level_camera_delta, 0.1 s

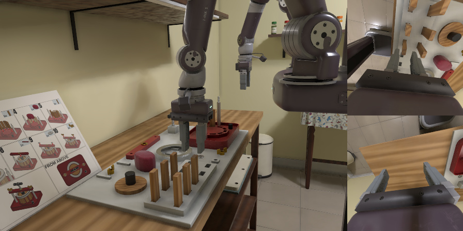R 352 193 1344, 0 100 0, -42 0 -91, 94. L 38 245 650, -1 100 1, -91 -1 42, 32. Base. Camera 1222, -1 24 97, 100 5 0

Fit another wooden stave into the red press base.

R500500500500500500500 L501502496499500500500 B500500500
